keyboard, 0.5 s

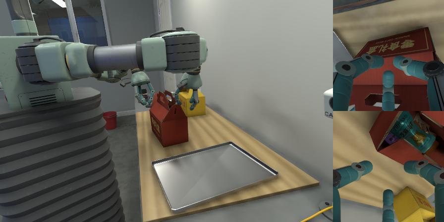R 78 227 793, -15 95 27, -39 -31 87, 53, tips 0 -35 147, 30 17 146, -30 17 147. L -123 223 866, 18 95 -24, -46 30 84, 17, tips 0 17 146, 14 -8 146, -15 -9 146. Base. Camera 426, -3 31 95, 100 9 0

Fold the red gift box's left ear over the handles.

R> a41 r8 s39 i2 e3 L> a11 r31 w61 k7 e4 l2 z2 thumb 0 8 4 index 10 -5 6 middle -9 -5 6
